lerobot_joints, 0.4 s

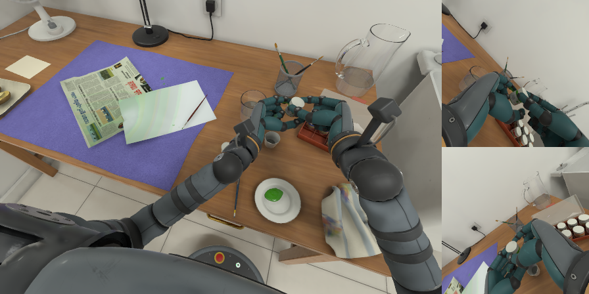R joints 18 32 -28 131 12 -58 110, 483 -46 944, 46 83 -33, 86 -51 -8, 16, tips 15 24 125, 16 65 126, 6 45 63, -10 43 56, -22 41 51. L joints 6 11 -37 116 -30 -35 127, 484 -39 920, 55 -83 -6, -83 -55 0, 28, tips 15 -17 124, 15 -77 125, 6 -44 74, -10 -41 66, -22 -39 59. Torso joints 654. Camera 119 21 1281, 50 17 -85, 32 -95 0
{"right_j1.pos": 17.6, "right_j2.pos": 31.9, "right_j3.pos": -28.3, "right_j4.pos": 130.5, "right_j5.pos": 11.8, "right_j6.pos": -58.3, "right_j7.pos": 110.4, "right_grip.pos": 16, "right_thumb_x.pos": 14.9, "right_thumb_y.pos": 24.2, "right_thumb_z.pos": 125.1, "right_index_x.pos": 16.1, "right_index_y.pos": 65.0, "right_index_z.pos": 126.0, "right_middle_x.pos": 6.5, "right_middle_y.pos": 44.8, "right_middle_z.pos": 62.9, "right_ring_x.pos": -10.1, "right_ring_y.pos": 43.0, "right_ring_z.pos": 56.0, "right_little_x.pos": -21.7, "right_little_y.pos": 41.3, "right_little_z.pos": 51.0, "left_j1.pos": 6.4, "left_j2.pos": 11.3, "left_j3.pos": -37.1, "left_j4.pos": 116.3, "left_j5.pos": -29.5, "left_j6.pos": -34.6, "left_j7.pos": 127.0, "left_grip.pos": 29, "left_thumb_x.pos": 14.9, "left_thumb_y.pos": -17.5, "left_thumb_z.pos": 124.1, "left_index_x.pos": 14.8, "left_index_y.pos": -76.6, "left_index_z.pos": 125.3, "left_middle_x.pos": 6.2, "left_middle_y.pos": -43.8, "left_middle_z.pos": 74.1, "left_ring_x.pos": -10.0, "left_ring_y.pos": -40.5, "left_ring_z.pos": 66.0, "left_little_x.pos": -21.6, "left_little_y.pos": -39.5, "left_little_z.pos": 59.0, "t1.pos": 654.4}

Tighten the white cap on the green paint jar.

{"right_j1.pos": 19.3, "right_j2.pos": 33.5, "right_j3.pos": -28.9, "right_j4.pos": 130.0, "right_j5.pos": 14.2, "right_j6.pos": -58.2, "right_j7.pos": 108.5, "right_grip.pos": 1, "right_thumb_x.pos": 16.8, "right_thumb_y.pos": 44.8, "right_thumb_z.pos": 119.8, "right_index_x.pos": 18.3, "right_index_y.pos": 46.8, "right_index_z.pos": 120.1, "right_middle_x.pos": 6.4, "right_middle_y.pos": 44.4, "right_middle_z.pos": 63.0, "right_ring_x.pos": -10.2, "right_ring_y.pos": 43.2, "right_ring_z.pos": 55.8, "right_little_x.pos": -21.1, "right_little_y.pos": 40.5, "right_little_z.pos": 51.7, "left_j1.pos": 6.0, "left_j2.pos": 12.4, "left_j3.pos": -36.9, "left_j4.pos": 117.4, "left_j5.pos": -28.7, "left_j6.pos": -34.6, "left_j7.pos": 127.0, "left_grip.pos": 23, "left_thumb_x.pos": 15.4, "left_thumb_y.pos": -21.0, "left_thumb_z.pos": 124.1, "left_index_x.pos": 15.3, "left_index_y.pos": -73.9, "left_index_z.pos": 125.2, "left_middle_x.pos": 6.1, "left_middle_y.pos": -43.9, "left_middle_z.pos": 74.3, "left_ring_x.pos": -10.1, "left_ring_y.pos": -40.6, "left_ring_z.pos": 65.9, "left_little_x.pos": -21.4, "left_little_y.pos": -39.5, "left_little_z.pos": 59.1, "t1.pos": 654.5}
